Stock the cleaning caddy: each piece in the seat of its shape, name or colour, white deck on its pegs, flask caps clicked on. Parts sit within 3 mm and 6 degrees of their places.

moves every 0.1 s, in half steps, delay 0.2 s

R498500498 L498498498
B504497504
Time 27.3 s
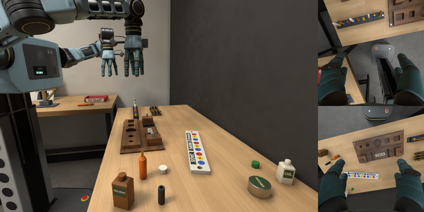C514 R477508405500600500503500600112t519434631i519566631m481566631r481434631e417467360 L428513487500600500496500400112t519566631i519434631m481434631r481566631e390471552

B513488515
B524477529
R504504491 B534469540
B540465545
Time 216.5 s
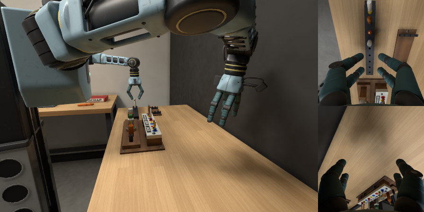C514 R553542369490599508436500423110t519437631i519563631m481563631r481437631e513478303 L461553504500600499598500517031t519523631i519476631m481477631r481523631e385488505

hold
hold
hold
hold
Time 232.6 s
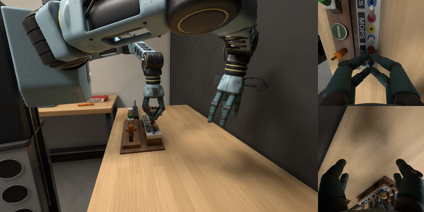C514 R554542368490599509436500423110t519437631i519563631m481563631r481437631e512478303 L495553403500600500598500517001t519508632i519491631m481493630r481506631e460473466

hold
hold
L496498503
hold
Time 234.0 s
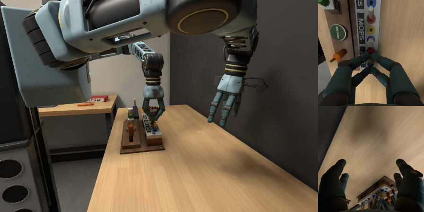C514 R554542368490599509436500423110t519437631i519563631m481563631r481437631e513478303 L495554403500600500598500517001t519508632i519490632m481493631r481506630e460474467

hold
hold
L496508501t500496498i500506497m500503498r500497498
L496516501t500499499i500502499m500501499r500499499
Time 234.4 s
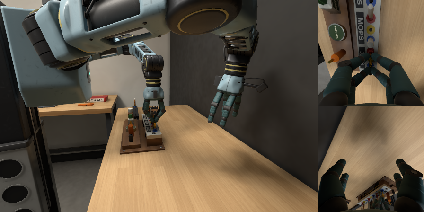C514 R554542368490599509436500423110t519437631i519563631m481563631r481437631e513478303 L495555403500600500598500517001t519508632i519490632m481493631r481506630e460474467

L496516501t500501500i500499500m500499500r500501500
Lt500503500i500497500m500497500r500503500
L498488502t500505500i500495500m500495500r500505500
L497466505t500516499i500485499m500485500r500515500
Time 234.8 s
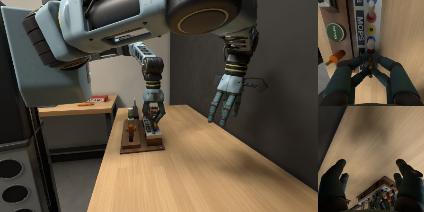C514 R554542368490599509436500423110t519437631i519563631m481563631r481437631e513478303 L495557403500600500598500517005t519510632i519488632m481491631r481508630e461475466

L493436518t500513500i500489500
L485420539
L474430580t500502500i500498500
L461456617
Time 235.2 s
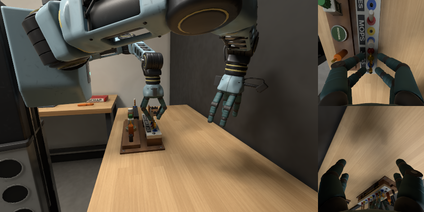C514 R554542368489599509436500423110t519437631i519563631m481563631r481437631e513478303 L495549406500600500598500517029t519523631i519477631m481479631r481520631e458471470

L454478645
L450492656
L448498656e380504600
L448500656
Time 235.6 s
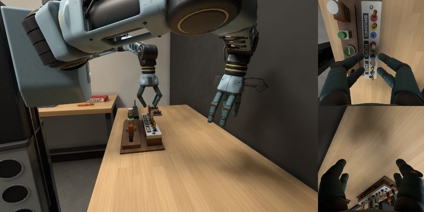C514 R554542369489599509436500423110t519437631i519563631m481563631r481437631e513478303 L488543427501600499598499517029t519523631i519477631m481477631r481522631e443469487

L448500656
L448500656
L448502656
L448502656
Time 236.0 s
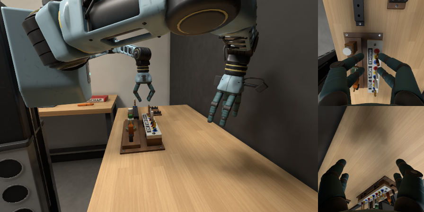C514 R554542368489599509436500423110t519437631i519563631m481563631r481437631e512478303 L480543453501600499598500517029t519523631i519477631m481477631r481522631e421472501

L448502656
L448500656
L448500656
L448502658
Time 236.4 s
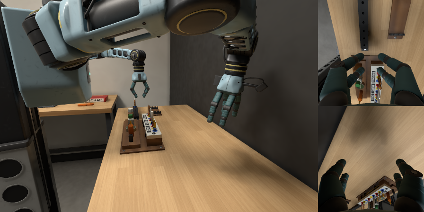C514 R553542369490599509436500423110t519437631i519563631m481563631r481437631e512478303 L471543480501600499598500517029t519523631i519477631m481477631r481522631e399479506

L448504656
L449510654502502502500
L454534635
L463558609
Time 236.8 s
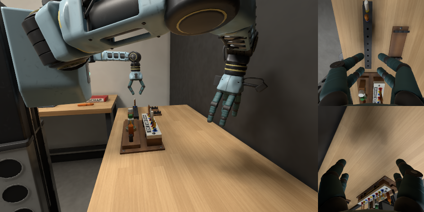C514 R553542369490599509436500423110t519437631i519563631m481563631r481437631e513478303 L463544506501600498599500517029t519523631i519477631m481477631r481522631e386485505

L474568570
L485560537
L492540514
hold
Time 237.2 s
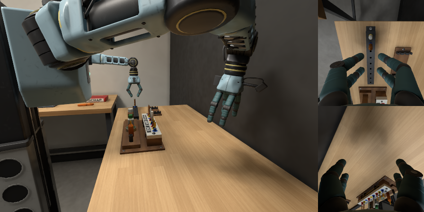C514 R553542369490599508436500423110t519437631i519563631m481563631r481437631e513478303 L458554520500600499599500516029t519523631i519477631m481477631r481522631e384488505

hold
hold
hold
hold
hold
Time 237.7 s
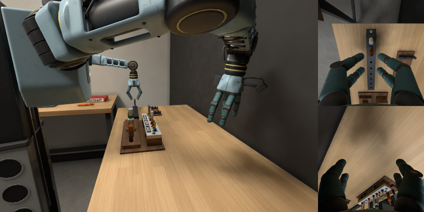C514 R553542369490599508436500423110t519437631i519563631m481563631r481437631e513478303 L458556521500600499599500516029t519523631i519477631m481477631r481522631e384488505

L499498496
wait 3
L499510496502498500500t500494500i500506500m500504501r500496501
L499522496
L499532496m500504500
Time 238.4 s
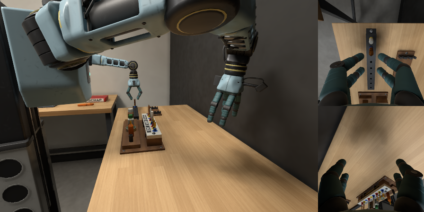C514 R553542369490599508436500423110t519437631i519563631m481563631r481437631e513478303 L458556520500600500599500517028t519522631i519478631m481477631r481522631e384488505

L498532498t500494500i500506500m500506500r500495500
L498526498t500494500i500506500m500506500r500494500
L498516498t500494500i500506500r500494500
L500508498t500494500i500506500m500506500r500494500
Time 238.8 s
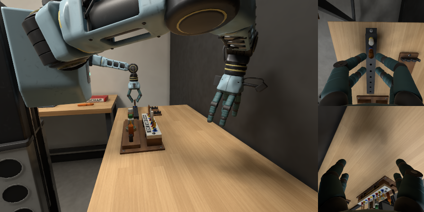C514 R553542369490599508436500423110t519437631i519563631m481563631r481437631e513478303 L458562520500600500598500517013t519514631i519485632m481483631r481516631e385489505

L500502498t500499500i500504500m500506500r500494500
Li500501500m500506500r500494500
Li500501499m500506500r500494500
Lm500506500r500494500
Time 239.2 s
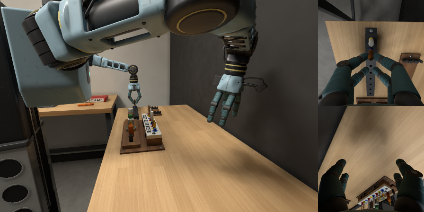C514 R553542369490599508436500423110t519437631i519563631m481563631r481437631e513478303 L458563520500600500598500517008t519512632i519488632m481490631r481510631e385489505

Lt500496498i500507497m500503498r500497498
Lt500493497i500512496m500507496r500493496
Li500511496m500506496r500494496
L498496498
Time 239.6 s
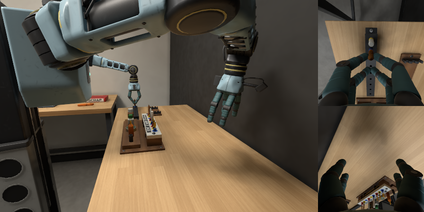C514 R553542369490599508436500423110t519437631i519563631m481563631r481437631e513478303 L458563520500600500598500517007t519511631i519488631m481493631r481506631e385489505

L498492498
L500482498
L500470498
L500450498
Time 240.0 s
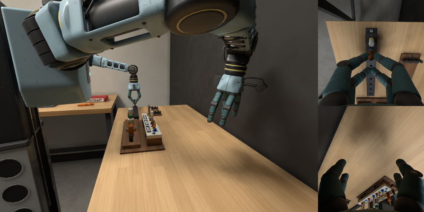C514 R553542369490599508436500423110t519437631i519563631m481563631r481437631e513478303 L458562520500600500598500517006t519511631i519489631m481493630r481506630e385489505

L498428498
L498396498
L499370496t500493498i500511496m500507497r500493497
L503354485500504500500t500492497i500512495m500508496r500492496
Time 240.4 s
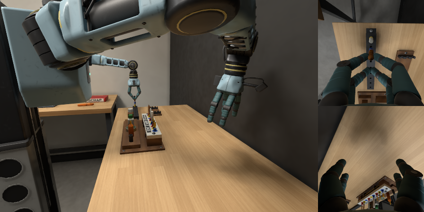C514 R553542369490599508436500423110t519437631i519563631m481563631r481437631e513478303 L458551520500600500598500517006t519511631i519489631m481493630r481506630e383488504

L508356466500508502500i500514495m500509496r500491496
L521386427498518502500t500491496i500515494m500510495r500490495
L532426388498528502500m500511495r500489495e540468505
L542462362500534500500i500515493e545462504
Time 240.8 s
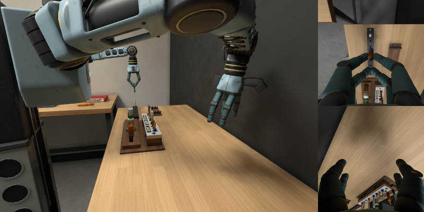C514 R553542369490599508436500423110t519437631i519563631m481563631r481437631e513478303 L459528515500600500599500513005t519511631i519489632m481494630r481506630e384485504

L545484349500538500500e556462504
L547494345498538500500e569458501
L546500343498540500500
L546502341498540500500
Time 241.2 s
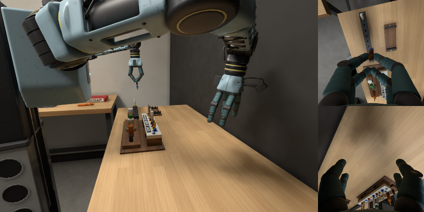C514 R553542369490599508436500423110t519437631i519563631m481563631r481437631e513478303 L467523492500600501600500492005t519511631i519489632m481494630r481505630e393479505

L546502341498540500500
L546500341496540501500
L546500341496538501500e621458463
L546502341496538499500e623460451
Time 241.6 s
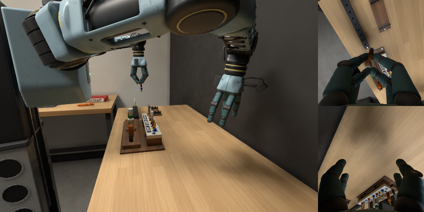C514 R554542369490599508436500423110t519437631i519563631m481563631r481437631e513478303 L476523466500600501595501470005t519511631i519489632m481494630r481505630e410471503

L545510345498538498500e623466441
L539540361498534498500
L531576384498530498500
L519608425
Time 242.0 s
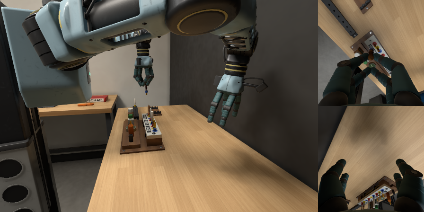C514 R554542368490599508436500423110t519437631i519563631m481563631r481437631e513478303 L484525441500600501587501450005t519511631i519489632m481494630r481505630e430465494

L509620462
L500606488
L497578496498502498500
L496544499
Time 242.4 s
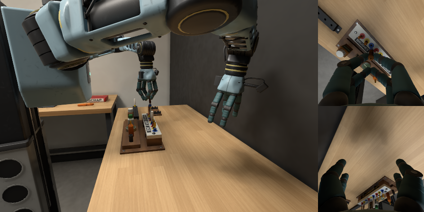C514 R554542368490599508436500423110t519437631i519563631m481563631r481437631e512478303 L487545431500600501582501443005t519511631i519489632m481494630r481505630e441472490

L498520498
hold
hold
hold
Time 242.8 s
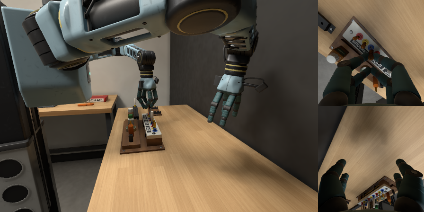C514 R554542368490599509436500423110t519437631i519563631m481563631r481437631e512478303 L487549431500600500582500443005t519511631i519489632m481494630r481505630e442474490

hold
hold
hold
L496500503
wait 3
L498498500
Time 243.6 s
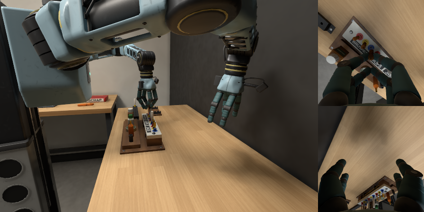C514 R554542368490599509436500423110t519437631i519563631m481563631r481437631e512478303 L487549431500600500582500443005t519511631i519489632m481494630r481505630e442474490

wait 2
L496502501
L494506501
L494510501
L496510501
L498510500
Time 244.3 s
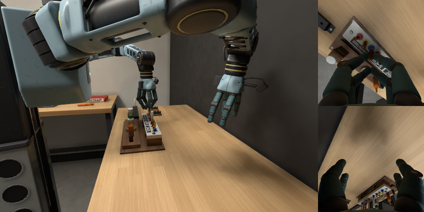C514 R554542368490599509436500423110t519437631i519563631m481563631r481437631e512478303 L486550431500600500582500443005t519511631i519489632m481494630r481505630e442475490

L498508500
hold
hold
hold
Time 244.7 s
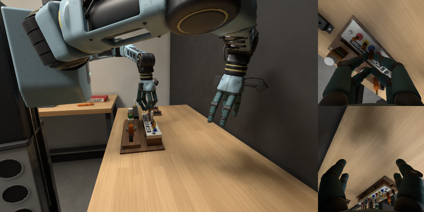C514 R554542368490599509436500423110t519437631i519563631m481563631r481437631e512478303 L487551431500600500582500443005t519511631i519489632m481494630r481505630e442476490

L496508501t500493497i500512495m500508496r500492496e502496498
L498516500t500498499i500504499m500503499r500497499
L498516500t500501500i500499500m500499500r500501500
Lt500503500i500497500m500497500r500503500
L498488500t500505500i500495500m500495500r500505500
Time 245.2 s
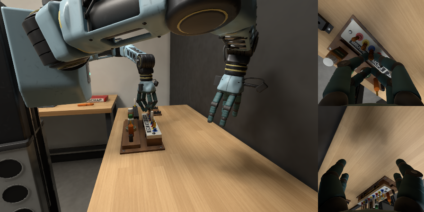C514 R554542368490599509436500423110t519437631i519563631m481563631r481437631e512478303 L486553431500600500582500443006t519512631i519489632m481493630r481506630e443475490

L494468503500498500500t500513500i500488499m500487500r500514500
L490450522500494500500t500509500i500490499m500487501r500514501
L483446550500488500500i500493500
L470462591500480500500i500498500
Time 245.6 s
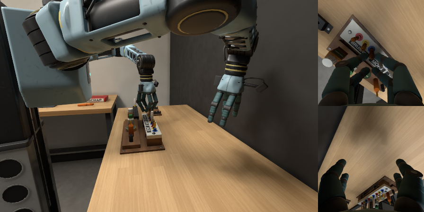C514 R554542368490599509436500423110t519437631i519563631m481563631r481437631e512478303 L486551432500600500582500443022t519520631i519481632m481486630r481514631e441474491

L462482625500472500500
L454500645500466500500
L451508653500464500500m500499500
L449510654500464502500e371530540
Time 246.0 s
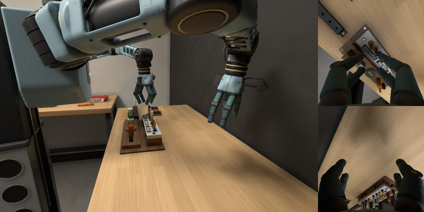C514 R554542368489599509436500423110t519437631i519563631m481563631r481437631e512478303 L482545447501600500589499454029t519523631i519477631m481479631r481522631e424474500

L449512654500464502500e377530527
L451510653502464502500e391528514
L451510653502464502500
L451510653502464502500
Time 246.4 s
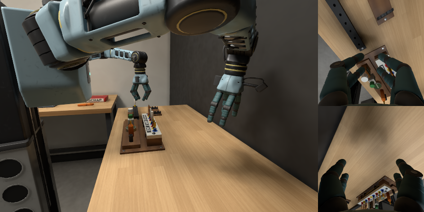C514 R553542369490599509436500423110t519437631i519563631m481563631r481437631e512478303 L474546473501600499596499473029t519523631i519477631m481478631r481522631e402480506

L452512655502464502500
L452512655502464502500
L451512653502464502500
L454518645502466502500
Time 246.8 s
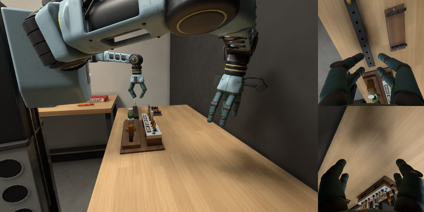C514 R553542369490599509436500423110t519437631i519563631m481563631r481437631e512479303 L466548499501600499600499494029t519523631i519477631m481478631r481522631e388485505

L457526630502468502500
L469534595502478502500
L480534559502486500500
L491526526
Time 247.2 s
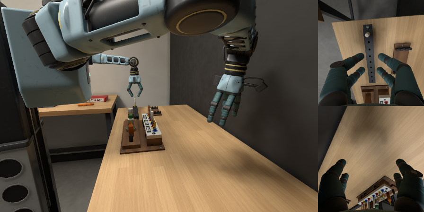C514 R553542369490599508436500423110t519437631i519563631m481563631r481437631e513479303 L458552522500600498599500513029t519523631i519477631m481478631r481522631e384488505

hold
hold
hold
hold
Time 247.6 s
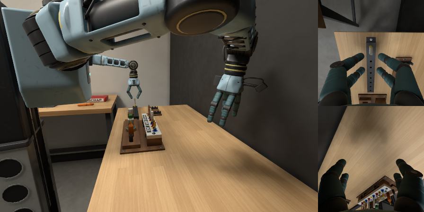C514 R553542369490599508436500423110t519437631i519563631m481563631r481437631e512479303 L457556528500600499599500517029t519523631i519477631m481478631r481522631e384488505

hold
hold
hold
L499498496
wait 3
L498510498t500495500i500506500m500505500r500495500
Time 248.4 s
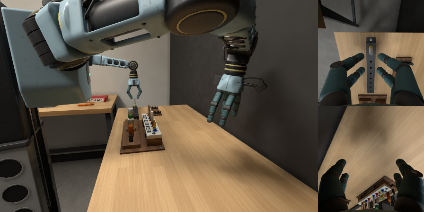C514 R553542369490599508436500423110t519437631i519563631m481563631r481437631e513479303 L457556527500600499599500517029t519523631i519477631m481478631r481522631e384488505

L498522498502500502500
L498532498t500495500i500506500m500505500r500495500
L500532498t500495500i500506500m500505500r500494500
L498526498t500495500i500506500m500505500r500495500
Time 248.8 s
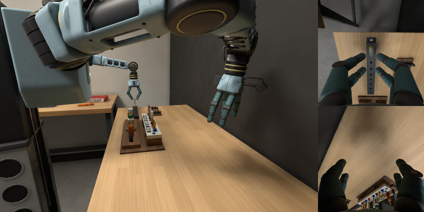C514 R553542369490599508436500423110t519437631i519563631m481563631r481437631e513479303 L457559527500600500599500517020t519518631i519482631m481482631r481518631e385489505

L500516498t500495500i500506500m500505500r500495500
L498508498t500495500i500506500m500505500r500494500
Lt500495500i500506500m500505500r500495500
Lt500499500i500501500m500505500r500494500
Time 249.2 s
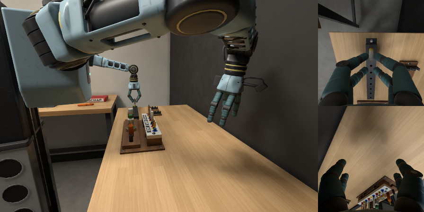C514 R553542369490599508436500423110t519437631i519563631m481563631r481437631e513479303 L457563527499600500599501517008t519513631i519488632m481487631r481512631e386489505

Li500501499m500505500r500494500
Lm500505500
Lt500496499i500507498m500503499r500497499
Lt500493497i500511496m500507496r500493496
